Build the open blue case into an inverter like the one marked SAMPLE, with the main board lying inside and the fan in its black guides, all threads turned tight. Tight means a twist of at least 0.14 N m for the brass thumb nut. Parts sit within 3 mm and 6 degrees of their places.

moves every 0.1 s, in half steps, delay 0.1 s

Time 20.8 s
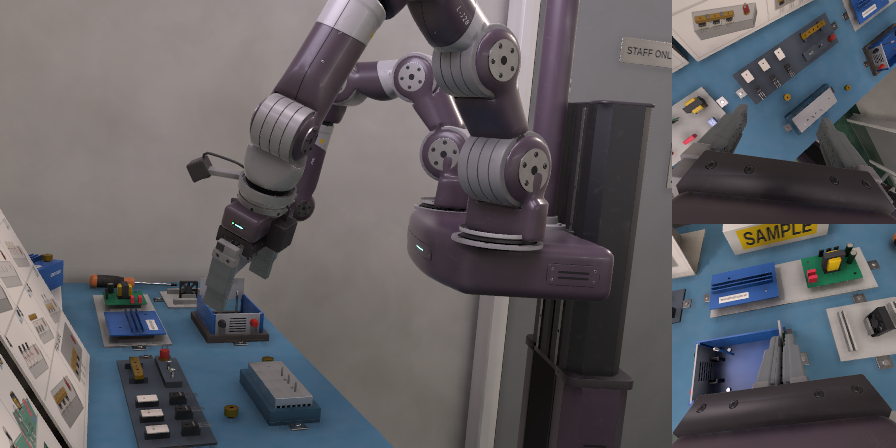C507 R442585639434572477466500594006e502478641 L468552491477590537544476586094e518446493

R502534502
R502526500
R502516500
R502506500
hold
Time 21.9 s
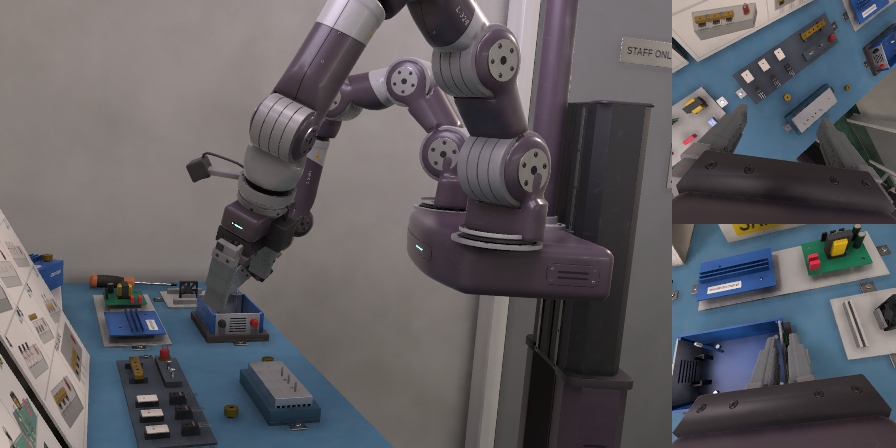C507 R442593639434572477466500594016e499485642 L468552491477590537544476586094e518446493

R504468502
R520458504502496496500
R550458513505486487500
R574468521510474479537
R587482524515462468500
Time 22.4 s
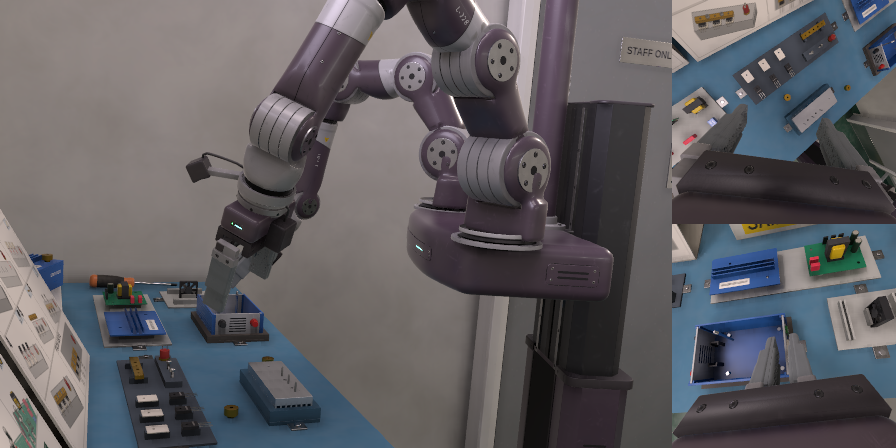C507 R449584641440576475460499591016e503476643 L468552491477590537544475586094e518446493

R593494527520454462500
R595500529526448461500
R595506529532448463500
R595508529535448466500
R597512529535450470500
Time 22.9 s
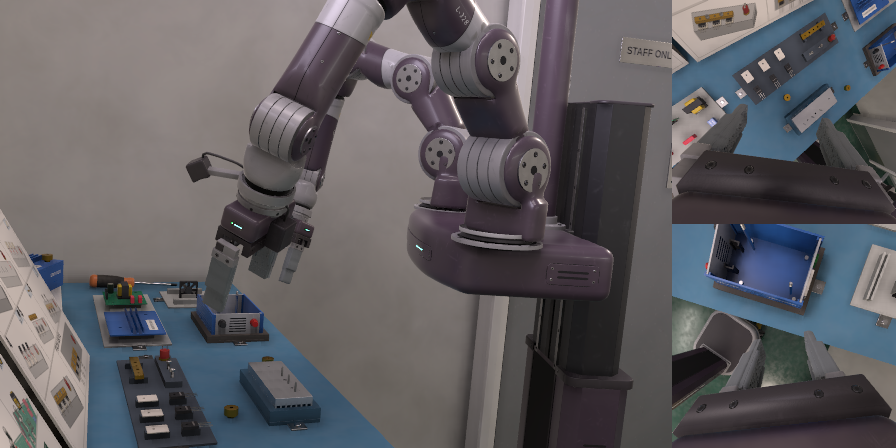C507 R474584649480596478424499565053e506463648 L468552491477590537544476586094e518446493

R599518530536456474500
R587520526530466483500
R566524518519478490500
R543522508510490495500
R522512502
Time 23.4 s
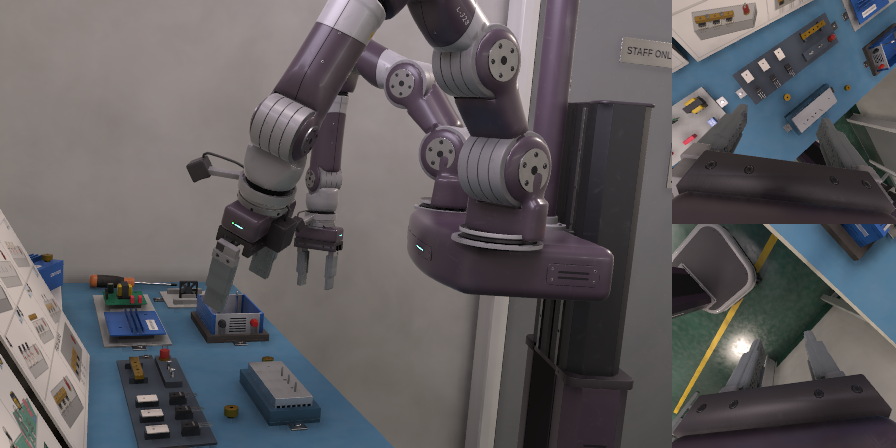C507 R494588656499600499408500538053e504461649 L468552491477590537544476586094e518446493

hold
hold
hold
hold
hold
R504502500
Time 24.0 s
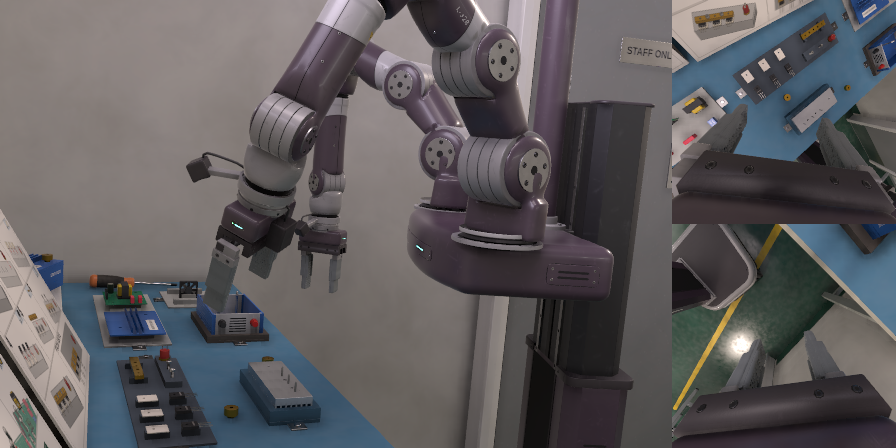C507 R496589656500600500407500538053e504462650 L468552491477590537544476586094e518446493

hold
hold
hold
B500498503
B500491510
B500481520
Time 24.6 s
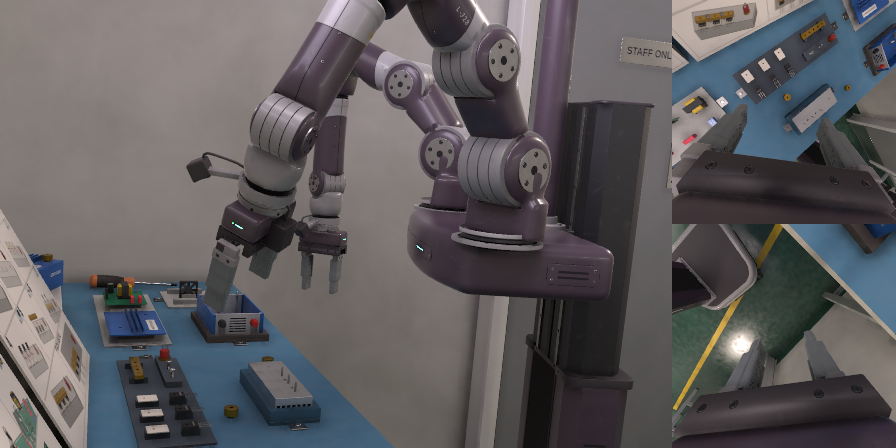C507 R496589655500600500407500537053e503462650 L468552491477590537544475586094e518446493

B500471530
B500463539
B500455548
B501447556
B501441563
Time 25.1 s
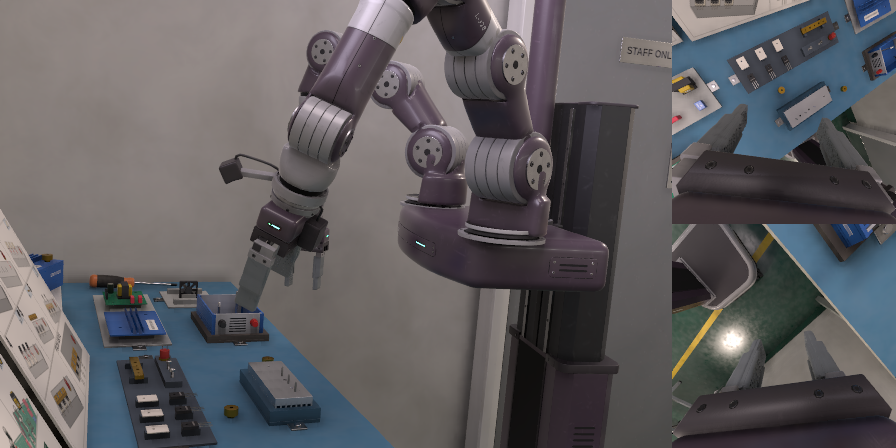C507 R484589662500600500403500526053e492462658 L478552496472590534533475591094e527446504

B502437567
B502434570
B502432572
B503432573
B503434571
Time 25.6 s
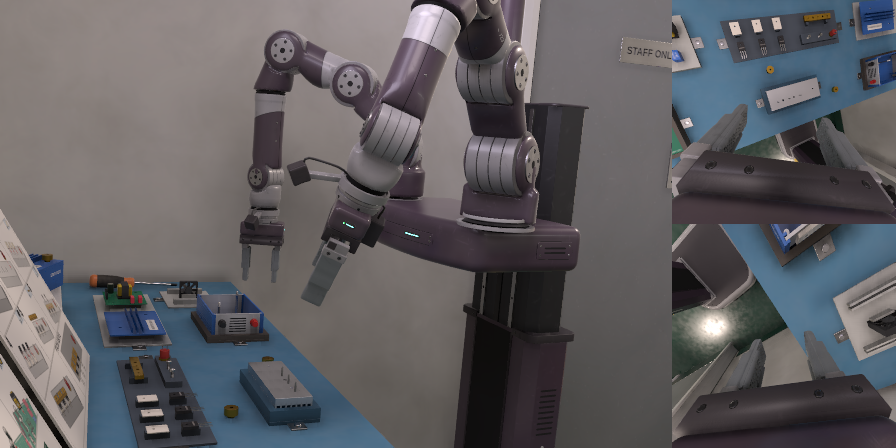C507 R459589671500600500400500500053e468462669 L495552509465590526508475597094e540447529

B502437568
B501441563
B501447557
B501454550
B500462540
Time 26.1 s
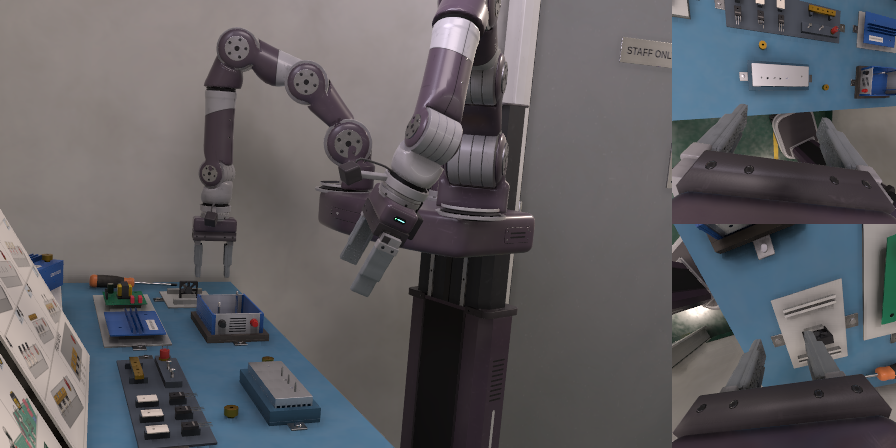C507 R432590674500600500403500475053e441462673 L508552525459590516484476596094e547446555

B500470531
B500480522
B500490511
hold
hold
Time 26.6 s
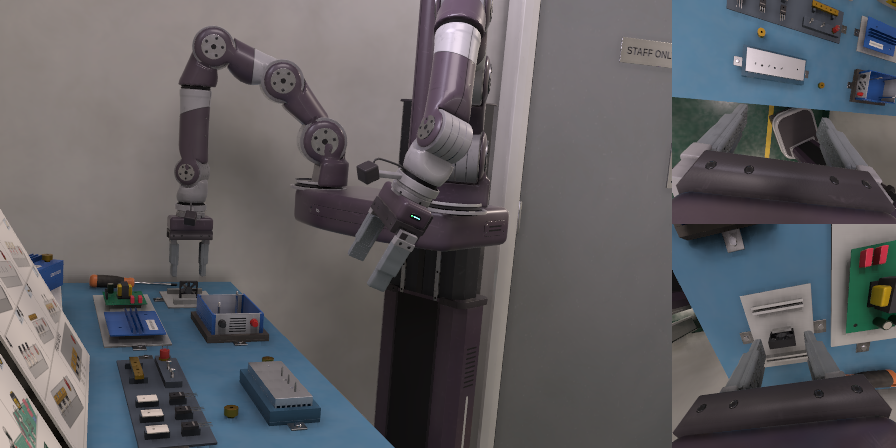C507 R420590672500600500406500465053e430462673 L511552533458590512474476593094e547447567

hold
hold
hold
hold
hold
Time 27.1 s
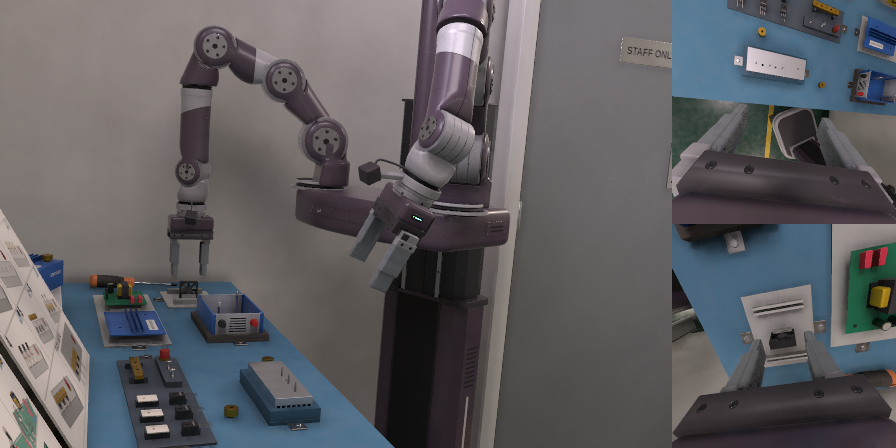C507 R421589672500600500406500465053e430462673 L512552532458590512474476593094e547446567

hold
R501490508
R501486514
R502500516
R502516516500502500500
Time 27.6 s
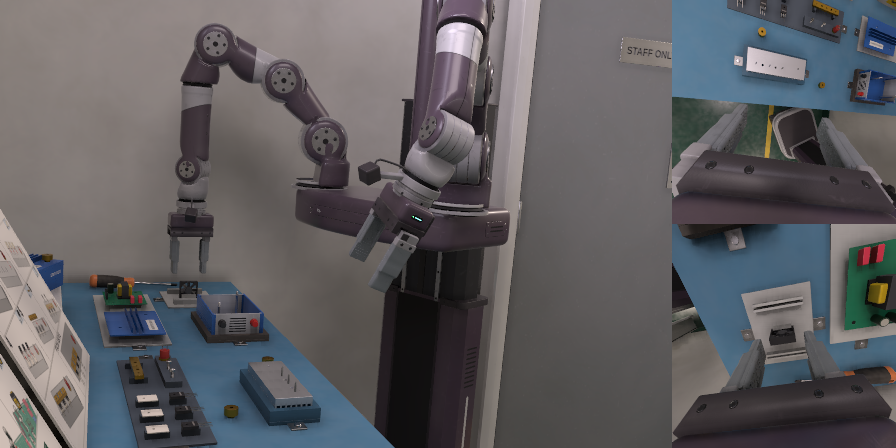C507 R421588673500600500406500465053e431461674 L512552532458590512474475593094e547446567

R503514510
hold
hold
hold
hold
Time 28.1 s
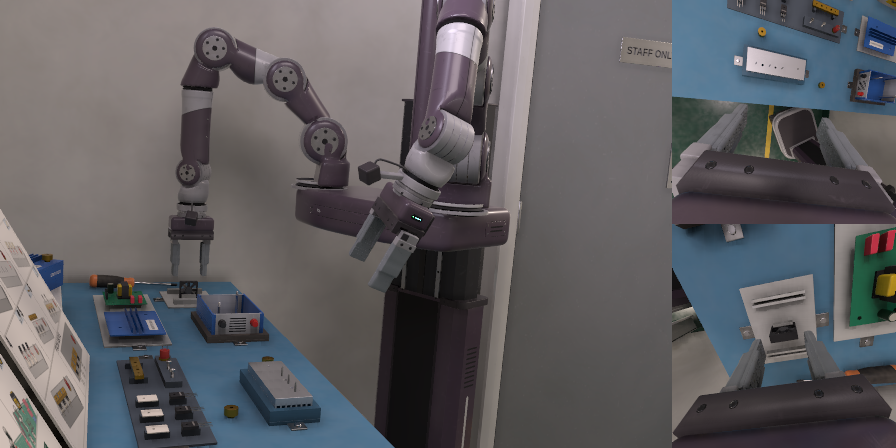C507 R421590675500600500406500466053e430463676 L512552532458590512474476593094e547446567

hold
R500498500
hold
R500498502
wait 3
R502516500
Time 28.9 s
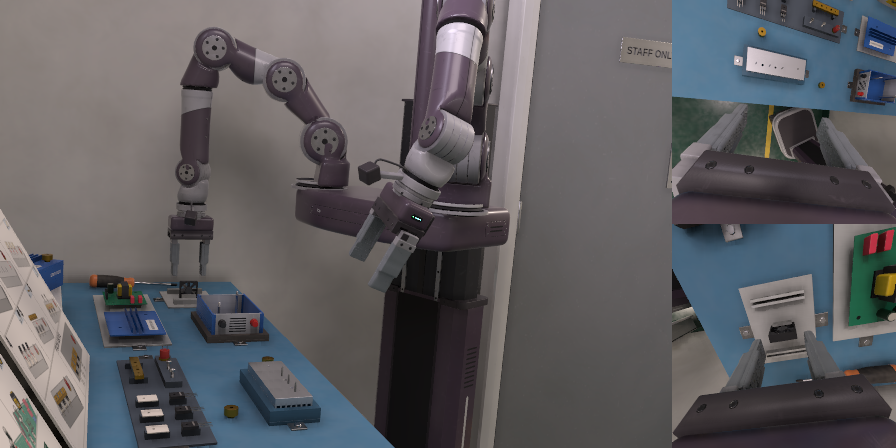C507 R420590675500600500406500466053e430463676 L512552532458590512474476593094e547446567

R502532502
R502534502
R502528502
R502516500
hold
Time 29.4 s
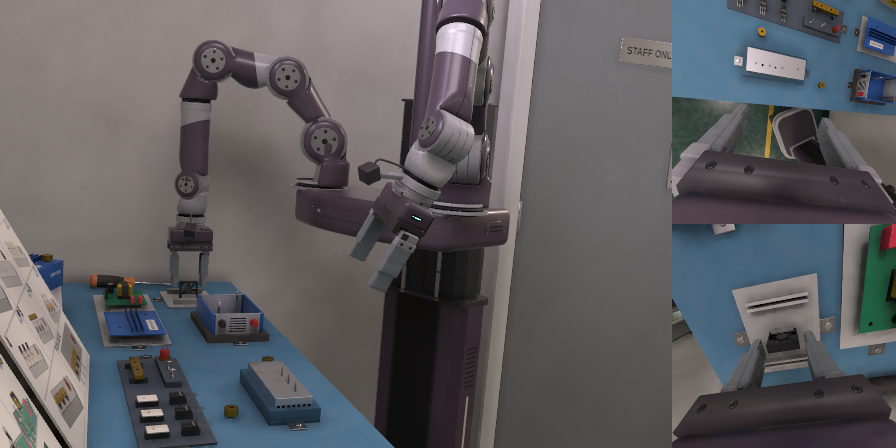C507 R421597675500600500406500466053e430470676 L512552532458590512474476593094e547446567

hold
R502498502
R502498502500500500460
R502498502500500500460
R502500502500500500460
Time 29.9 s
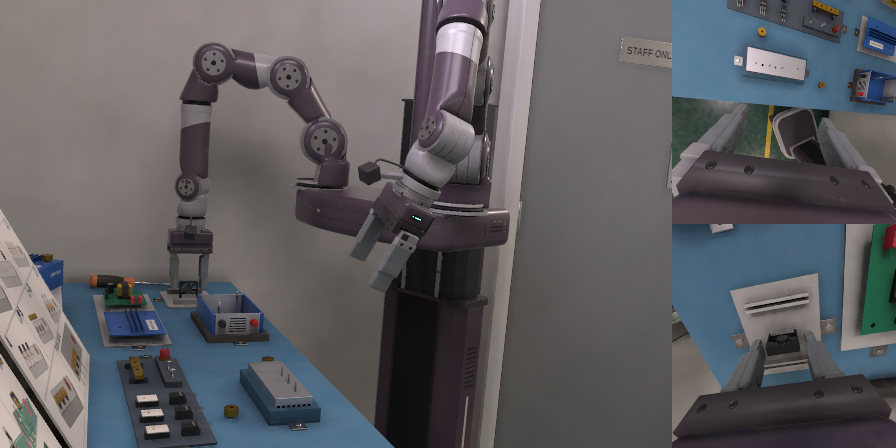C507 R421598675500600500406500466041e430471676 L512552532458590512474476593094e547446567

R500500502500500500490
R502496500500500500490
R504480498498500500490
R507460489
R521450464500500500500
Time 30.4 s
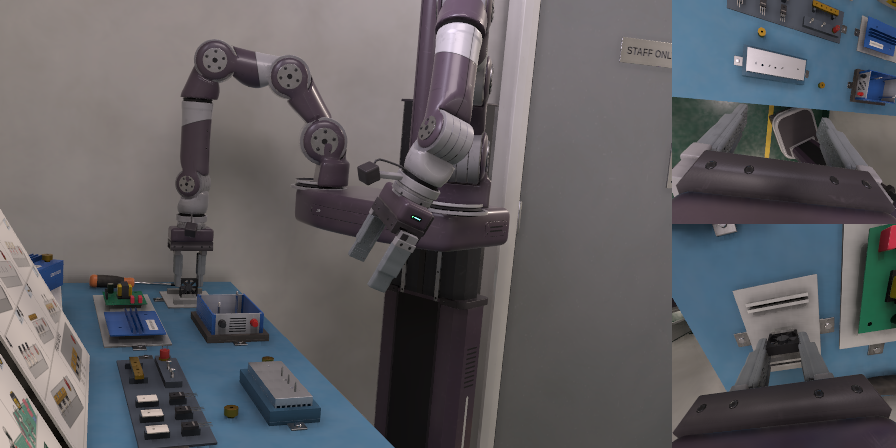C507 R421595675500600499406500466039e431469676 L512552532458590512474476593094e547446567

R536450436
R544452421
R546456417
R542462419
R539466424
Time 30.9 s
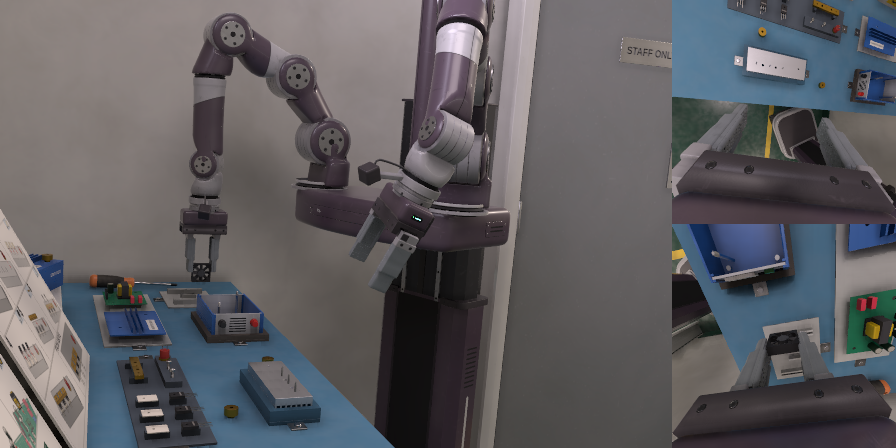C507 R431583656499600501406499466039e439457661 L512552532458590512474476593094e547446567

R533472432
R528478441
R527482447
R527482447
R533482432e548490459 Le500500500
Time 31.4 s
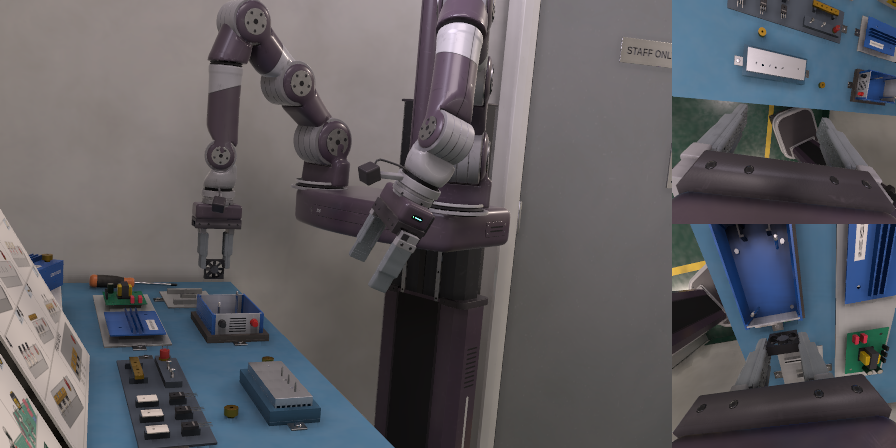C507 R440577639500600499406499466039e448451647 L512552532458590512474476593094e547446567

R541484411e562498460
R549492405e566506455
R549506405e547518445
R544536417e528540437
R535554432e516554434
